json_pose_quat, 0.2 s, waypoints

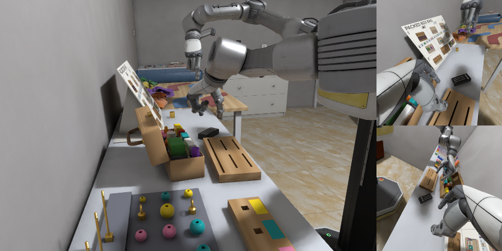R 499 -364 210, -5 -4 -100, 25 97 -5, 30, tips 13 19 134, 16 83 136, 7 47 80, -11 44 71. L 519 -58 131, -30 -29 -91, -73 69 2, 33, tips 13 -16 134, 16 -85 136, 7 -47 80, -11 -44 71. Base. Camera 698 730 354, -13 -94 -31, -99 15 -3
{"right": {"position": [0.499, -0.364, 0.210], "rotation": [0.022, -0.126, -0.991, 0.024], "gripper": 0.030, "thumb": [0.013, 0.019, 0.134], "index": [0.016, 0.083, 0.136], "middle": [0.007, 0.047, 0.080], "ring": [-0.011, 0.044, 0.071]}, "left": {"position": [0.519, -0.058, 0.131], "rotation": [0.199, 0.389, -0.896, 0.074], "gripper": 0.033, "thumb": [0.013, -0.016, 0.134], "index": [0.016, -0.085, 0.136], "middle": [0.007, -0.047, 0.080], "ring": [-0.011, -0.044, 0.071]}, "base": [0.000, 0.000, 0.000]}

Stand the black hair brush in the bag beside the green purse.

{"right": {"position": [0.503, -0.384, 0.213], "rotation": [0.008, -0.210, -0.978, 0.010]}, "left": {"position": [0.521, -0.113, 0.102], "rotation": [0.205, 0.398, -0.890, 0.084], "middle": [0.007, -0.046, 0.080]}}
